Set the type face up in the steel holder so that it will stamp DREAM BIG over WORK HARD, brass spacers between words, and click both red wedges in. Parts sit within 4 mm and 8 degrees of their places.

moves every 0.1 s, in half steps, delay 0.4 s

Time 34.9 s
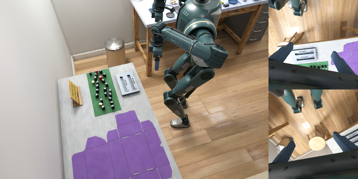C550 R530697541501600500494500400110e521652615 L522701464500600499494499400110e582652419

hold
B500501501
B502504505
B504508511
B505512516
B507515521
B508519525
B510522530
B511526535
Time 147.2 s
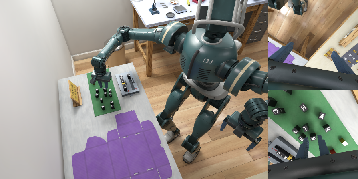C550 R441747459500600500402500520026e475693526 L596701344500600499566499425110e670652355

hold
R500500500
hold
R500500500500500500483
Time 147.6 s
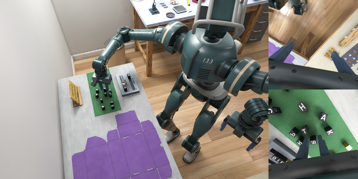C550 R441753459501600500402501520026e475694526 L596701344500600499566499425110e670652355

hold
hold
hold
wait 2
R500486500
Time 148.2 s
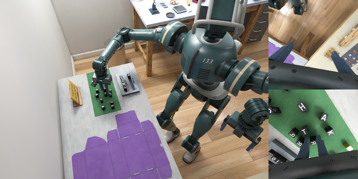C550 R441753459500600500402501520018e475695526 L596701344500600499566499425110e670652355

R500470500
R500454500
R502446501
R510458507500498500500
R524476514500492500500
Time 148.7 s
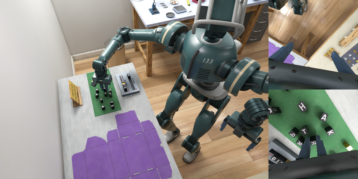C550 R441752459501600500402501520017e475694526 L596701344500600499566499425110e670652355

R543488526500484500500
R561496535501478498500
R579500543501472498500
R591500551500470500500
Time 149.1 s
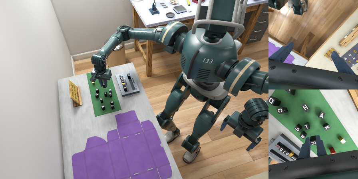C550 R442742459500600500402500519017e475692527 L596701344500600499566499425110e670652355

R596500554498468499500
R592502552499468497500
R582502547501472498500
R566500537501476498500
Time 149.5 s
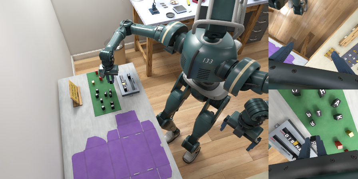C550 R455741467500600500400500503017e480687538 L596701344500600499566499425110e670652355

R546504525501484498500e526482524
R528512516501490498500
R512530508
R503544504
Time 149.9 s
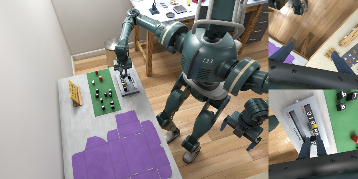C550 R474741478500600499402500480017e491677551 L596701344500600499566499425110e670652355

R500530500
R498510499
hold
hold
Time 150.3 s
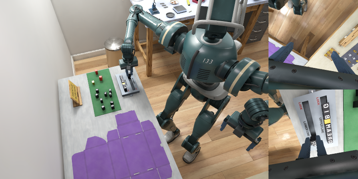C550 R481744482501600500404501471017e495674555 L596700344500600499566499425110e670652355

hold
R500502500
R499504502
R499508502
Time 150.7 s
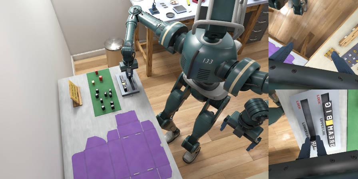C550 R481748482501600500404501472017e494675554 L596701344500600499566499425110e670652355

R501510503
R501510503
R499510502
R499510502
R499510502
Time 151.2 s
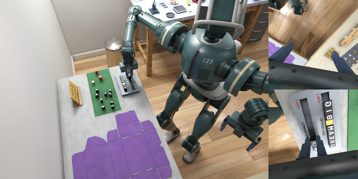C550 R481750482501600500404501472017e494675554 L596701344500600499566499425110e670652355

hold
hold
R499502502500500500510
R499502502500500500509
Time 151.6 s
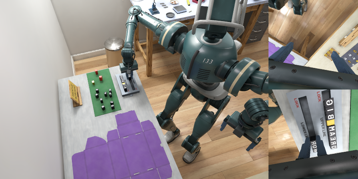C550 R481752483501600500404501472017e494675554 L596701344500600499566499425110e670652355

R500502500
hold
hold
hold
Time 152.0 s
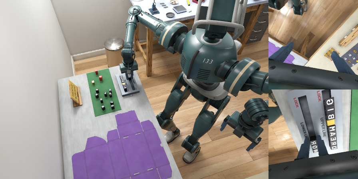C550 R481752483501600500404501471026e494675554 L596701344500600499566499425110e670652355

R500476500
R500454500
R495462497499510502500
R487482494500522500500
R477494489500540500500
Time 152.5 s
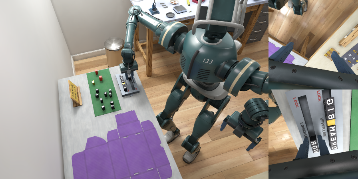C550 R481752483501600500404501471026e494676554 L596701344500600499566499425110e670652355

R468500484500558500500
R460500482500574500500
R454500480500582500500
R452500479500588500500
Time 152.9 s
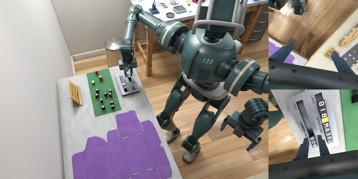C550 R479745482501600500401501483026e495674555 L596701344500600499566499425110e670652355

R451500478500588500500
R452500479500588500500
R452500479499588502500
R452500479499588502500
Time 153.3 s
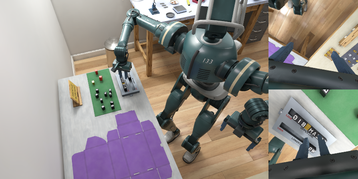C550 R470745478501600500408501539026e490679551 L596701344500600499566499425110e670652355

R451500478500588500500e476514468
R451500478500590500500
R453500477500588500500
R452500479500588500500
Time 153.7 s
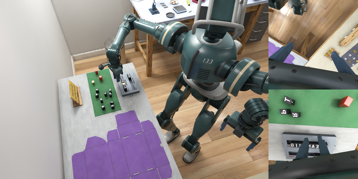C550 R460745473501600499452501588026e485684545 L596701344500600499566499425110e670652355

R451500478502588501500
R452500479501588503500
R452500479499590502500
R452500479500588500500
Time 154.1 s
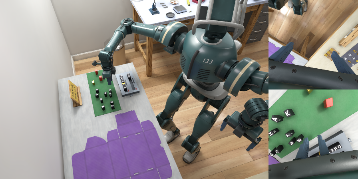C550 R449745468501600499518501598026e480687538 L596701344500600499566499425110e670652355

R452500479500586500500
R459500480500576500500
R466500483500562500500
R476504490499544502500
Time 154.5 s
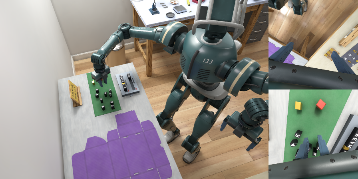C550 R438745463500600499575500566026e476691530 L596701344500600499566499425110e670652355

R487508496499526502500
R495506497500512500500
hold
R500500500
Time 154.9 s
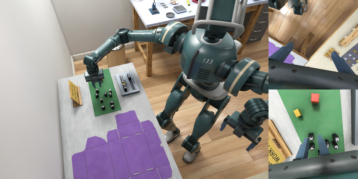C550 R430745459501600500598499519026e473694522 L596701344500600499566499425110e670652355

hold
R500502500
R502512501
R502524501
R500530500
R500530500
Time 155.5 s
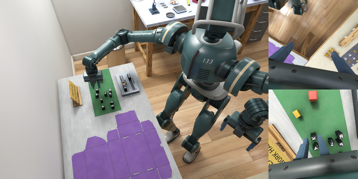C550 R429746459501600499599500511026e473694520 L596701344500600499566499425110e670652355

R500520500
hold
hold
hold
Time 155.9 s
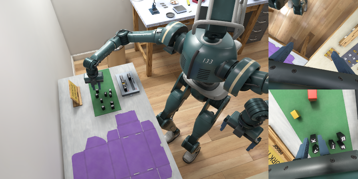C550 R429751459501600499599499511026e473696520 L596701344500600499566499425110e670652355

R500500500500500500483
hold
hold
hold
hold
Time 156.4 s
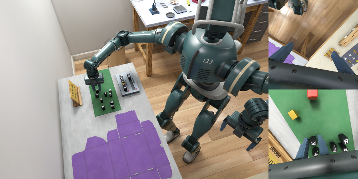C550 R429753459501600499599500511026e473697520 L596701344500600499566499425110e670652355

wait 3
R500486500
R500468500
R500452500
R502448501500498500500
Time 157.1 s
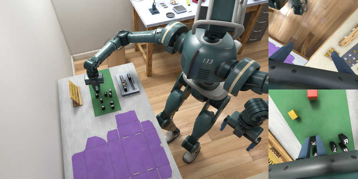C550 R429753459501600499599500511017e473697520 L596701344500600499566499425110e670652355

R505458503500490500500
R512474504500478500500
R523488507500460500500
R532498511500444500500
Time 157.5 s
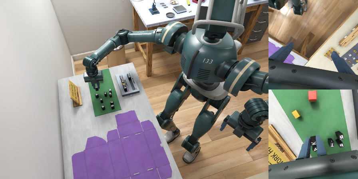C550 R429746459500600499599500511017e473695520 L596701344500600499566499425110e670652355

R541502516500428500500
R548500517501416498500e515482538
R549500518501412498500
R549500518500412500500
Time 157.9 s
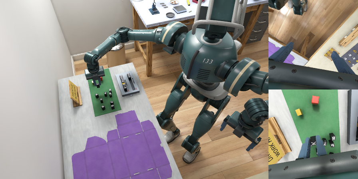C550 R433741460500600499594500533017e473692523 L596701344500600499566499425110e670652355

R549500518500412500500
R549498518500412500500
R549500518501412498500
R548500519501412498500
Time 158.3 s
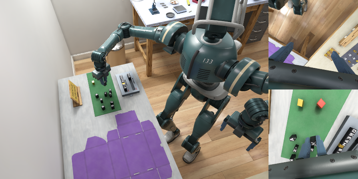C550 R443741464500600500556500583017e476689530 L596701344500600499566499425110e670652355

R549500518500412500500
R549500518500412500500
R548500517500412500500
R548500517501412498500
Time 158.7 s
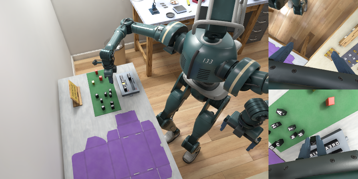C550 R454741468500600500493500600017e480687538 L596701344500600499566499425110e670652355

R549498518501410498500
R549498518500410500500
R549500518500412500500
R549500518500414500500
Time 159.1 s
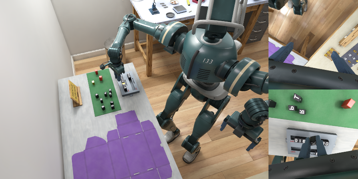C550 R464741472500600500433500574017e485683544 L596701344500600499566499425110e670652355

R541500516501426498500
R534500512501438498500
R524504510500456500500
R515512505500474500500
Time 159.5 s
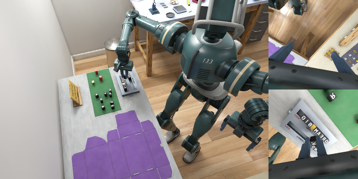C550 R475741476500600500401500515017e489680549 L596701344500600499566499425110e670652355

R505530503501488498500
R502544501
R500530500
R500510500499500502500
